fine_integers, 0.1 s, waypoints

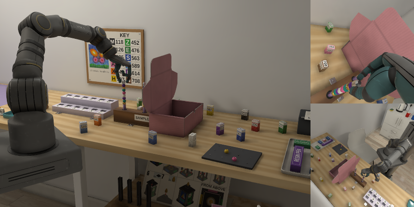R 518 252 187, 0 1 -100, 80 -60 0, 10, tips 14 23 104, 13 53 105, 5 37 59. Base. Camera -170 -1005 498, 54 80 -28, 83 -56 -1
51792,25224,18716,-28047,-14032,-51,967,1357,2271,10439,1337,5278,10536,536,3717,5905,0,0,0

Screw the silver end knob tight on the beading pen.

51760,25231,18690,-28042,-13945,-171,600,157,2671,10439,2337,4978,10536,535,3710,5820,-12,1,0
